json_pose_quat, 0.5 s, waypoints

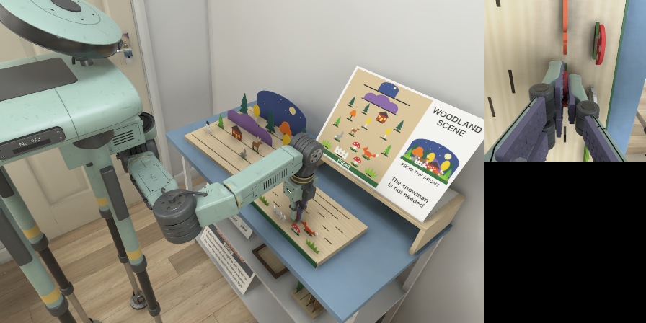R 542 -386 58, 0 0 -100, -100 1 0, 2. Base. Camera 3 -839 824, 46 62 -63, 81 -59 1
{"arm": {"position": [0.542, -0.386, 0.058], "rotation": [0.001, 0.705, -0.709, -0.002], "gripper": 0.002}, "base": [0.000, 0.000, 0.000]}

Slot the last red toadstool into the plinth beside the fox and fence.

{"arm": {"position": [0.542, -0.386, 0.050], "gripper": 0.000}}
